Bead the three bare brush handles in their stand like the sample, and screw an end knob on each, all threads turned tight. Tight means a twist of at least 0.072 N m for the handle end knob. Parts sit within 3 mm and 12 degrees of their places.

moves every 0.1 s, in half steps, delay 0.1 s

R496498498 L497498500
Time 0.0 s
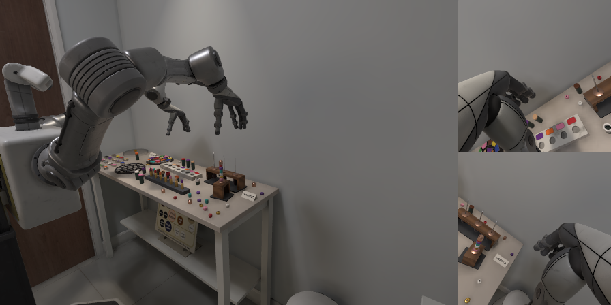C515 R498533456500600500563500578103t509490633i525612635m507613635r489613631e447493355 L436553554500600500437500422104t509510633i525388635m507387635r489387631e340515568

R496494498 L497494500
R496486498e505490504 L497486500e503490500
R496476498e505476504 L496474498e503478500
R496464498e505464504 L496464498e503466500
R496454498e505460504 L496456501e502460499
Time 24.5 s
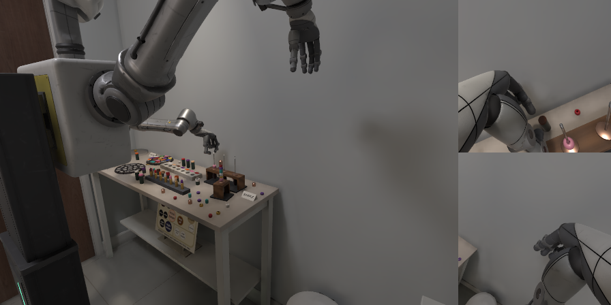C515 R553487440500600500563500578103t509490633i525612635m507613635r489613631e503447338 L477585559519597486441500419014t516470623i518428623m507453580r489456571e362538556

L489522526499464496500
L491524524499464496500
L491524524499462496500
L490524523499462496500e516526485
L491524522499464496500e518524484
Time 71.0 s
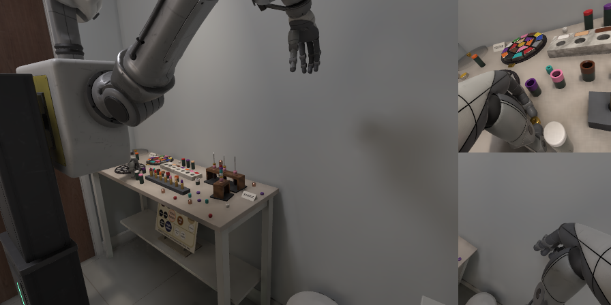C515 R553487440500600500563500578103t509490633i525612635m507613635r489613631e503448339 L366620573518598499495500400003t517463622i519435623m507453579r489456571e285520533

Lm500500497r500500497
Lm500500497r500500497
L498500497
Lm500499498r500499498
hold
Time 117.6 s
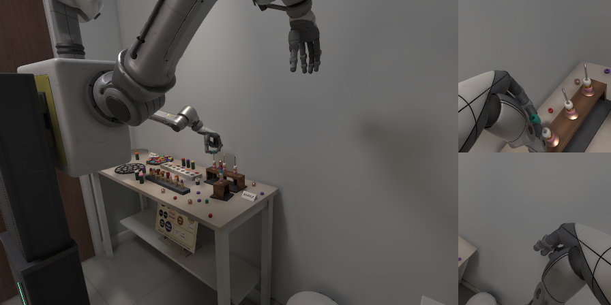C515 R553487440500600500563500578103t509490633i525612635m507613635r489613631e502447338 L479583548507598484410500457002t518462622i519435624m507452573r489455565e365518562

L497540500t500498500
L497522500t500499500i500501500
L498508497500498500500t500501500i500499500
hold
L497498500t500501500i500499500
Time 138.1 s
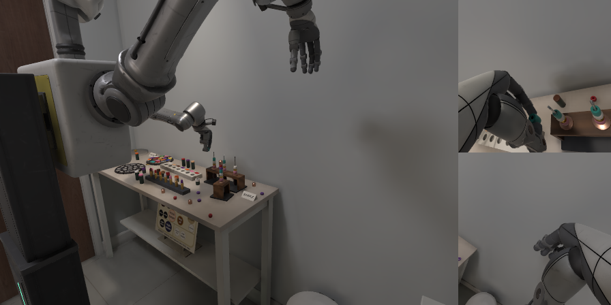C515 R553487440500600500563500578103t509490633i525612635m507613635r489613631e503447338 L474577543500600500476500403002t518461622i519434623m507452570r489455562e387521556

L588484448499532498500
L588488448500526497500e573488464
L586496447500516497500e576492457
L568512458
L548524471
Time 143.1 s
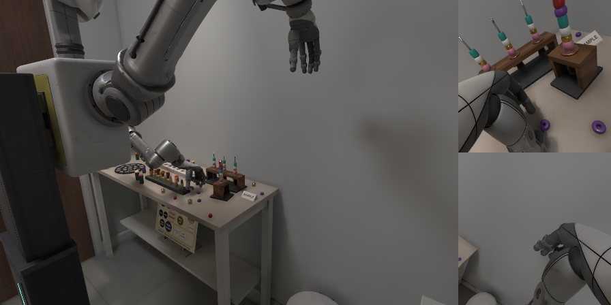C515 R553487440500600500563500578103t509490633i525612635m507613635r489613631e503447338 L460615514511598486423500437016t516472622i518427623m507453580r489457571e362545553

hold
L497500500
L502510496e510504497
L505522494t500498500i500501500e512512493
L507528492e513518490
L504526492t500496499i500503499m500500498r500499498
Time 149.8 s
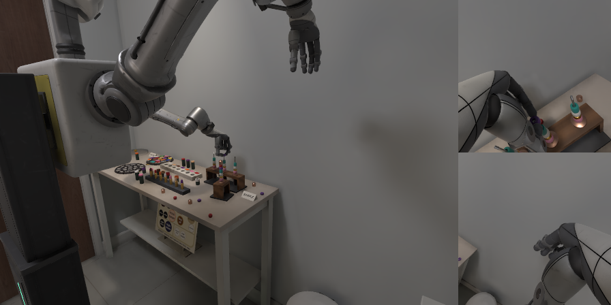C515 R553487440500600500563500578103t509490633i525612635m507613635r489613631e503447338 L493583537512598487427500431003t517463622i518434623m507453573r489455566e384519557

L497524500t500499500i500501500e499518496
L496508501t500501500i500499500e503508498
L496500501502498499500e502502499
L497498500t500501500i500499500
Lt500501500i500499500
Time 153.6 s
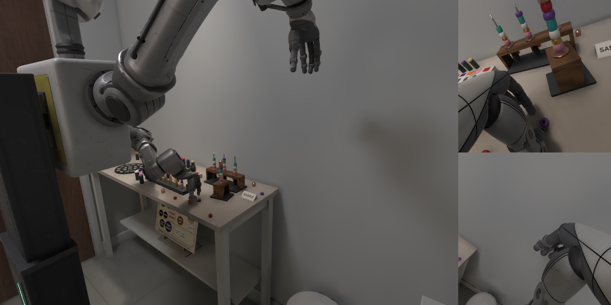C515 R553487440500600500563500578103t509490633i525612635m507613635r489613631e503447339 L462615492517598496474501403012t516470622i518429623m507453580r489457571e391558536

L510528500
L507528502
L502516503
L498504501499500498500
Li500499501
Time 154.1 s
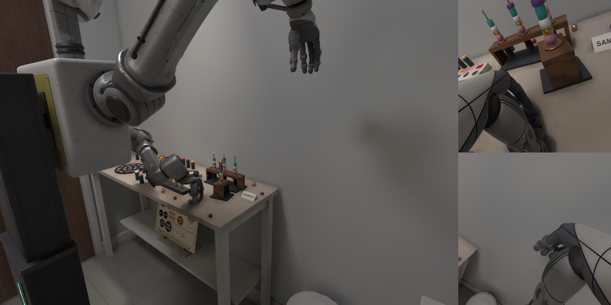C515 R553487440500600500563500578103t509490633i525612635m507613635r489613631e503447339 L465620492517598496474500403012t516470622i518430623m507453580r489457571e391560534

Lt500499501i500500501
Lt500496501i500504501
hold
Lt501495500i501504500
Lt501495500i501505500
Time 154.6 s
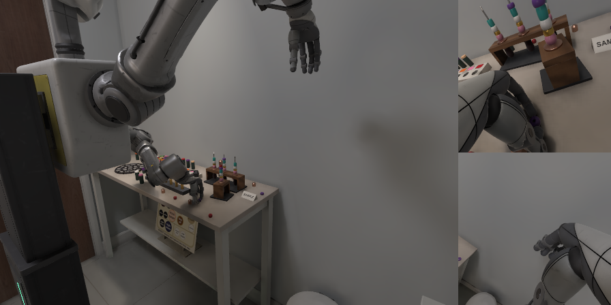C515 R553487440500600500563500578103t509490633i525612635m507613635r489613631e503447339 L465620492517598496474500403008t517467622i518433623m507453580r489457571e391560534

Lt501495500
Lt500499500i500501500
Lt500498499i500501499r500500499
Lt500497499i500502499m500500497r500500497
L497500500
L497498500m500500496r500500497
Lm500500497r500500497
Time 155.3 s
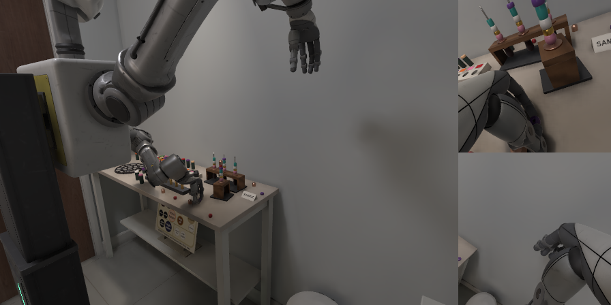C515 R553487440500600500563500578103t509490633i525612635m507613635r489613631e503447339 L465620492517598495474500403004t517464622i519435623m507453577r489457568e391560534

hold
Li500503499m500500497r500499498
hold
L497498500
L497492500e507492502
L497484500
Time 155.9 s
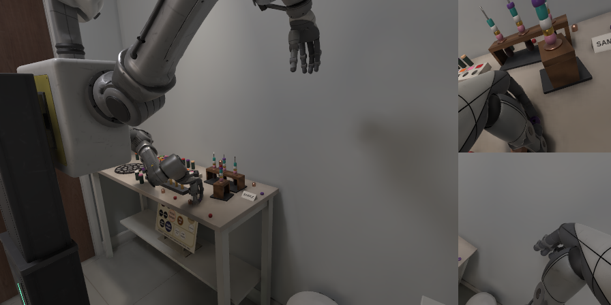C515 R553487440500600500563500578103t509490633i525612635m507613635r489613631e503447339 L465620492517598495474500403003t517463622i519435623m507453573r489456565e391560534

L498482501m500500501
L497484500t500498499
L497488500
hold
hold
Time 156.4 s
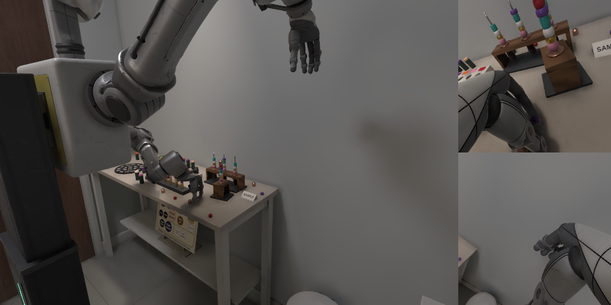C515 R553487440500600500563500578103t509490633i525612635m507613635r489613631e503447339 L465617492517598495474500403004t517464622i519435623m507453573r489455565e391559535

hold
hold
L500470500500502500500
L502440503500504500500e512472516
L506412508500508500500e518454527
L515400513500510500500e520446530
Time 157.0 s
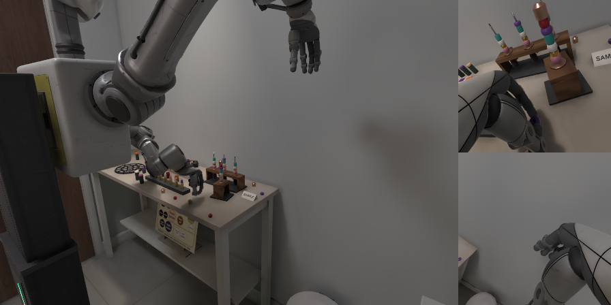C515 R553487440500600500563500578103t509490633i525612635m507613635r489613631e503447339 L466609493517598495472500404004t517464622i519435623m507453573r489455565e392556536

L526396521500510500500e522440529
L535398529500510500500e521436527
L544406537500510500500e518434527
L551414544500510500500e517434525
L560426552500510500500e516436521
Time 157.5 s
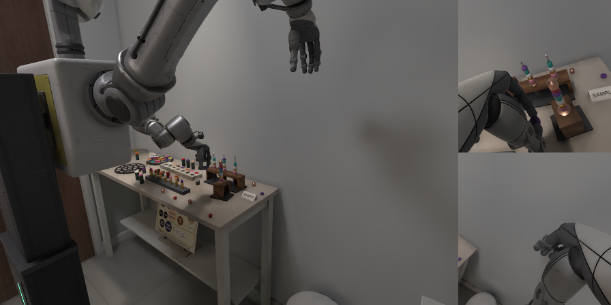C515 R553487440500600500563500578103t509490633i525612635m507613635r489613631e503447338 L475583500516598493463500407004t517464622i519435623m507453573r489455565e397540544

L568436556500510500500e515440516
L573450563500510500500e514448512
L578464566500508497500e515458506
L579488568500508497500e517472499
L577510565500508497500e520486493
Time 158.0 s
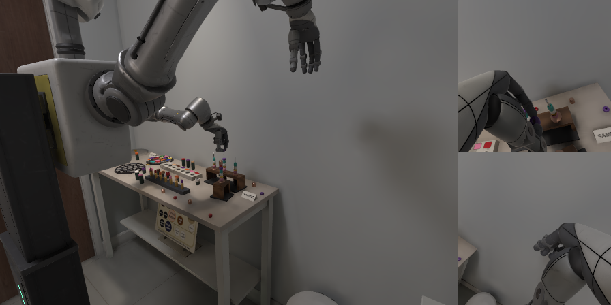C515 R553487440500600500563500578103t509490633i525612635m507613635r489613631e503447338 L495569516515599492455499411004t517464622i519435623m507453573r489455565e401525548

L556534548500506497500t499498500
L533546530t499497499
L513536513t499497499
Lt499497499m500500499
Lt499498500
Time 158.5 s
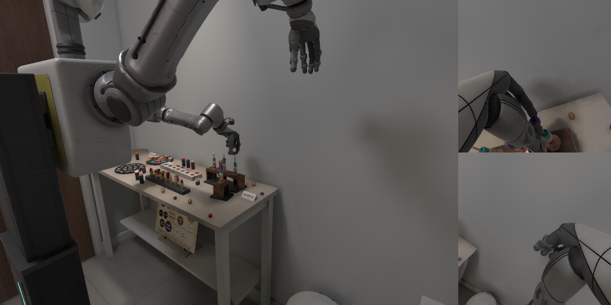C515 R553487440500600500563500578103t509490633i525612635m507613635r489613631e502447338 L506577525515598491452499412004t517464622i519435623m507453573r489455565e405526546

Lt499498500
Lt499498499m500500501
Lt499497499
L498500501t499497499
Lt499497499
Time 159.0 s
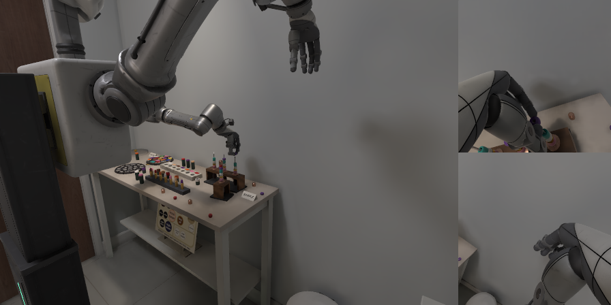C515 R553487440500600500563500578103t509490633i525612635m507613635r489613631e503447338 L506577525515598491452500412004t517464622i519435623m507453573r489455565e405526546

Lt499497499
Lt499497499
Lt499497499
Lt499497499
L497502500t499497499
L494510499t499497500
L494516499t499497500
L496520501t499497499
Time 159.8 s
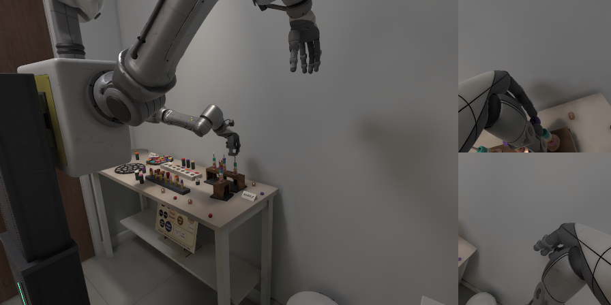C515 R553487440500600500563500578103t509490633i525612635m507613635r489613631e503447338 L506579525515598491452500412004t517464622i519435623m507453573r489455565e404527546

L497528500t499497499
L497538500t499497499
L497532500t499499500i500501500e502514493
L497514500t500500501i500501500
Lt500501500i500499500
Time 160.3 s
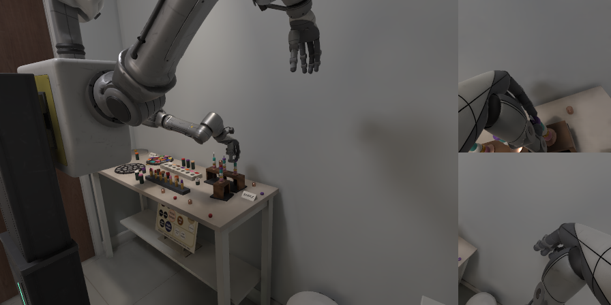C515 R553487440500600500563500578103t509490633i525612635m507613635r489613631e503447338 L506587525515598491452500412004t517464622i519435623m507453573r489455565e404532544

L496498498500498500500t500501500
Lt500501500i500499500
L497500500500500500500t500502500i500498500
Lt499505500i499495500
L497498500t499507500i499493500m500500503r500501503
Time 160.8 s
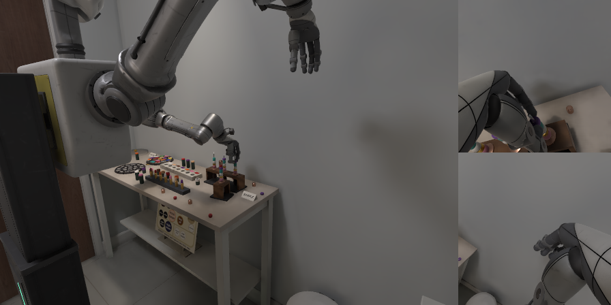C515 R553487440500600500563500578103t509490633i525612635m507613635r489613631e503447338 L506587525515598491453500412006t517465623i518433623m507453574r489455565e404532544

Li499495500m500500505r500501505
Lm500500505
Lr500500503
L497496500m500500502
Lr500500501
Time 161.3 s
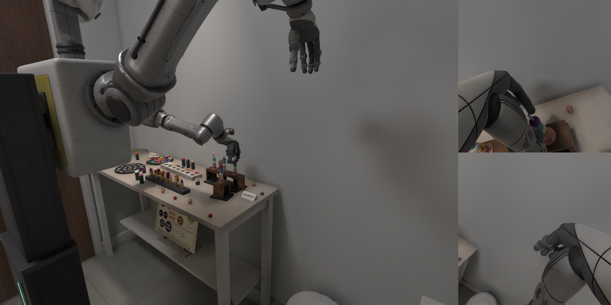C515 R553487440500600500563500578103t509490633i525612635m507613635r489613631e503447338 L506587525515598491453500412016t516472623i517427623m507453579r489457570e404532544

L497496500r500500501
hold
hold
L497468500
L496438495500502500500
L486428475500510500500e501460514
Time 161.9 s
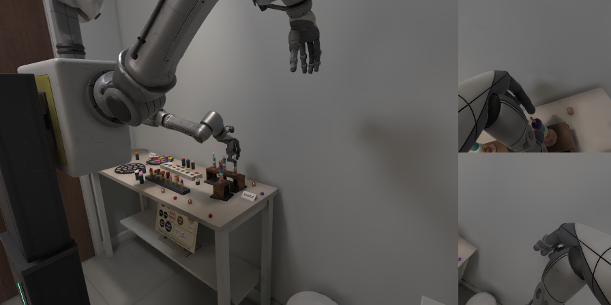C515 R553487440500600500563500578103t509490633i525612635m507613635r489613631e503447338 L506583525516598491452500412016t516472623i517427623m507453580r489456571e404531545

L474438449500520500500
L467460427500526500500
L460484412500528500500
L457504407500528500500e499508498
L458516406498530501500e502508496
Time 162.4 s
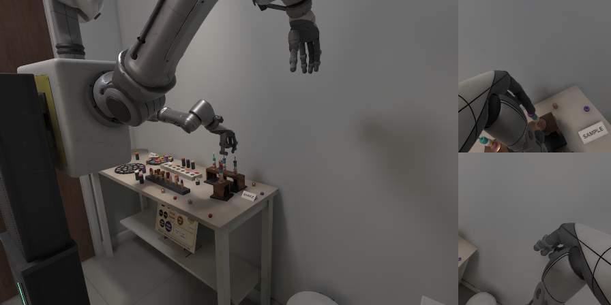C515 R553487440500600500563500578103t509490633i525612635m507613635r489613631e503447338 L499572508514598489436501423016t516472623i517427623m507453580r489456571e403525547

L458524406498530501500
L458530409498528501500
L459536410500528500500
L462544414500530500500e507530482
L464550417498530501500e507530482
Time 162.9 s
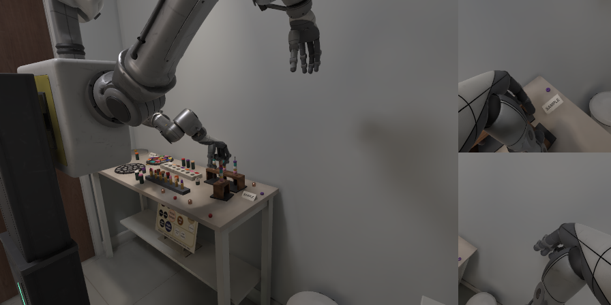C515 R553487440500600500563500578103t509490633i525612635m507613635r489613631e503447338 L488580484511599486418501443016t516472623i517427623m507453580r489456571e404531545

L465556421498530501500e504538479
L468566429500528500500e500544480
L471572436499528498500e497544477
L474582447497526500500e490546480
L478586459498522501500e487546480
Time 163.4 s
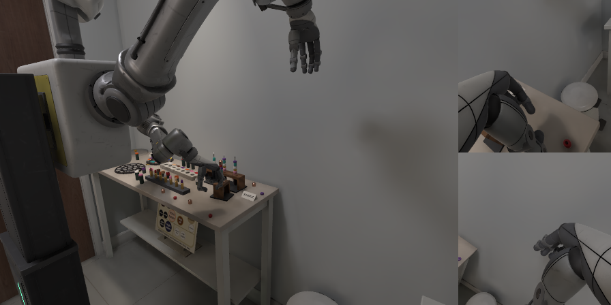C515 R553487440500600500563500578103t509490633i525612635m507613635r489613631e503447339 L480598465506599484406501466016t516472623i517427623m507453580r489456571e404541539

L486580475500512500500e487544480
L493564488e488538481
L496536495
hold
hold
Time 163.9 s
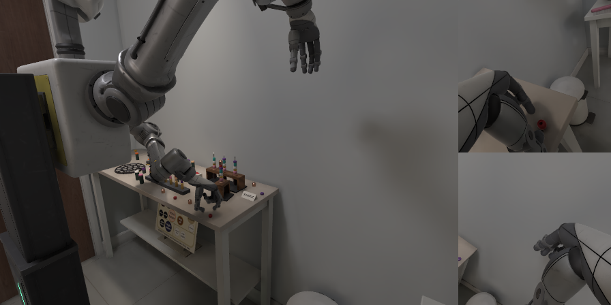C515 R553487440500600500563500578103t509490633i525612635m507613635r489613631e503447339 L478614459505599484404500474016t516472623i517427623m507453580r489456571e402552534

hold
hold
L500512500
L503528498t500497499i500501500
L503534498t500498499
L502528496t501495499i501504499m500500498r500500498
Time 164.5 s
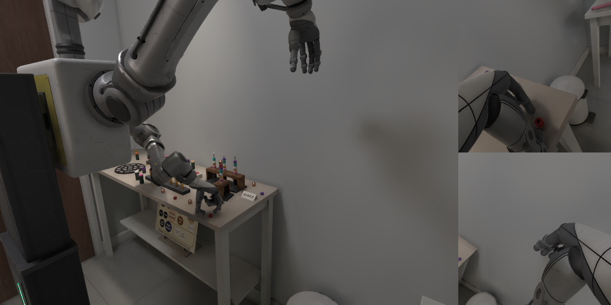C515 R553487440500600500563500578103t509490633i525612635m507613635r489613631e503447339 L479618459505599484404500474015t516471622i518427623m507453580r489456571e401553533

L500516497t500498500i500502500m499500500r500501500
Li500502500r500500499
Lt500496499i500504499m500500498r500499498
Lt500496499m500500496r500500497
Lr500500497
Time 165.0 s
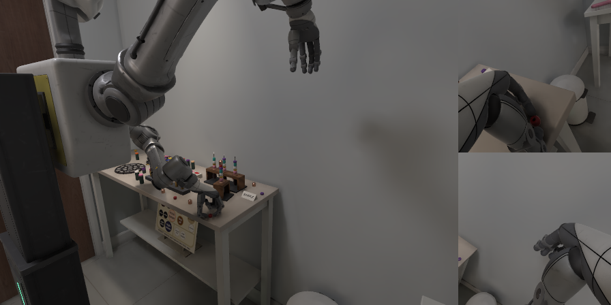C515 R553487440500600500563500578103t509490633i525612635m507613635r489613631e503447339 L479621459505599484404500473009t517467621i518431622m507453578r489456569e400556532

Lt500498500i500502500m500500497r500500497
L497498500t500498500i500502500m500500497r500500497
L497496500t500498500m500500497r500500497
Lt500498500i500502500m500500497r500499497
Lm500499497
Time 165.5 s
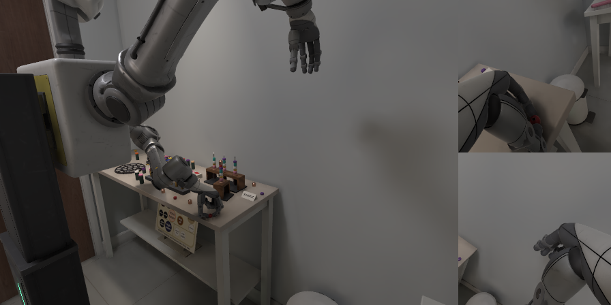C515 R553487440500600500563500578103t509490633i525612635m507613635r489613631e503447339 L479621459505599483404500473004t517464621i519434622m507453573r489456564e400556532

Lt500500501i500500501m500499499
Lm500499501r500499501
Lt500499500i500501500m500500502
Lr500500502
Lt500498500m500500501
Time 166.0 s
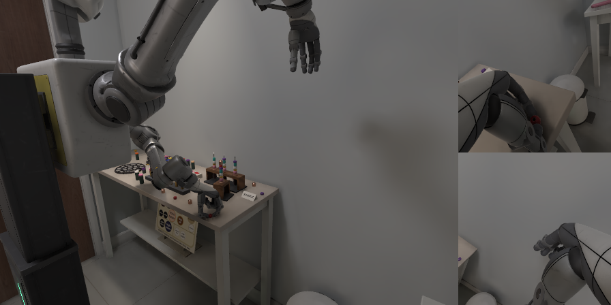C515 R553487440500600500563500578103t509490633i525612635m507613635r489613631e503447339 L479620459505599483404500473004t517464622i519434623m507452572r489455564e400556532

Lm500500501
hold
Li500502500
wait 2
L497486500t500498499e508486507
L497470500i500502499
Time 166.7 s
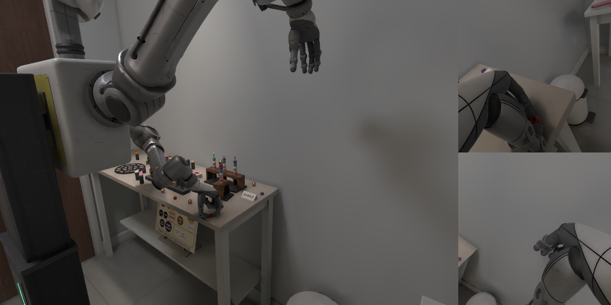C515 R553487440500600500563500578103t509490633i525612635m507613635r489613631e503447339 L479620459505599483404500473003t517463622i519435623m507453573r489455565e400556532

L498448504500498500500
L499428508500496500500t500498500e512464519
L500412520500494500500e513450527
L501404532500492500500e510440533
L505404546500490500500e502438536
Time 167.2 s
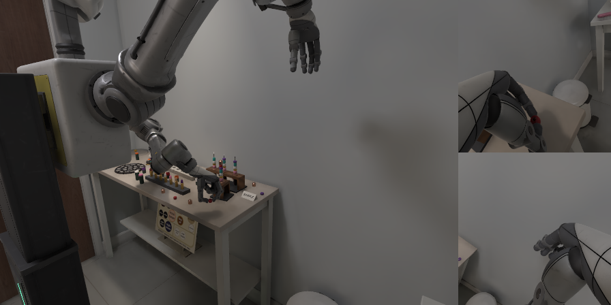C515 R553487440500600500563500578103t509490633i525612635m507613635r489613631e503447339 L480603462506598483405500470003t518463622i519435623m507453573r489455565e403547536

L508410560500490500500t500498499i501503499e495434539
L509420568500492500500t500497499i501504499r500500499e484434542
L511428577500492500500t500498499i501503499m500500499e477434543
L512436584500490500500t500498500i500502500e470438540
L511444590500490500500m500500501
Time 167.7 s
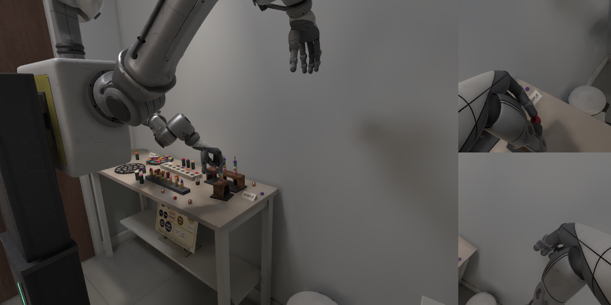C515 R553487440500600500563500578103t509490633i525612635m507613635r489613631e503447338 L483581480507598484408500462003t518463622i519435623m507453573r489455564e400530547

L512452594501492502500m500500501r500500501
L514460597501492502500t500497499i500503499
L515468602500490500500e464456525
L513476603502490499500
L515484605502490499500
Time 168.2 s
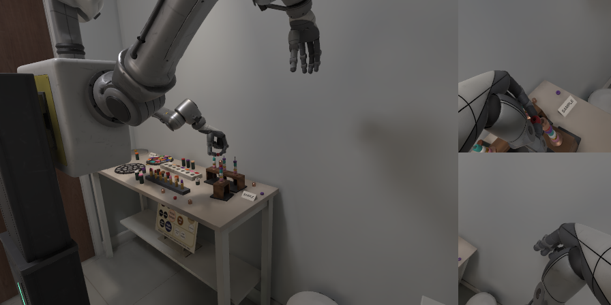C515 R553487440500600500563500578103t509490633i525612635m507613635r489613631e503447338 L487571506508598484411499454002t518462622i518435624m507453573r489455565e390517556

L513492603502490499500
L513504603500492497500e473488511
L512518599500494500500t500497499i501504498
L509534574500496500500t500496499i501505498m500500499r500500499
L505542546t500496499m500500498r500500498
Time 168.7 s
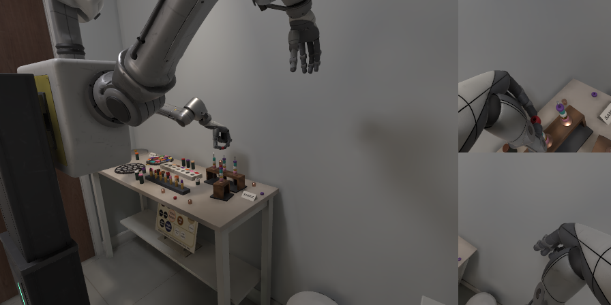C515 R553487440500600500563500578103t509490633i525612635m507613635r489613631e503447338 L492572533508598485414499448002t518462622i519435623m507453573r489455565e382512559

L500530520t500495499r500499498
Lt500496499m500499498
L497498500t500497499i500503499m500499500
Lm500500501r500501501
L497500500m500501502
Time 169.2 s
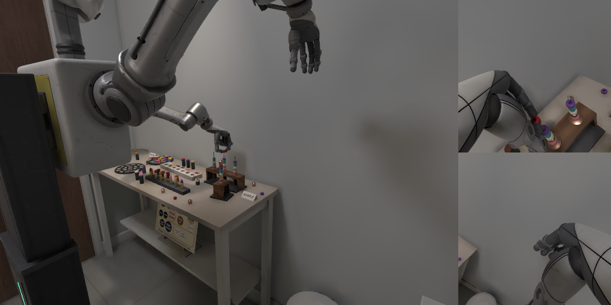C515 R553487440500600500563500578103t509490633i525612635m507613635r489613631e503447338 L492577537509598485415500448002t518462622i519436623m507452571r489454563e381516559

L497506500t500497499r500501502
L497510500
L497514500
L497516500
L497520500
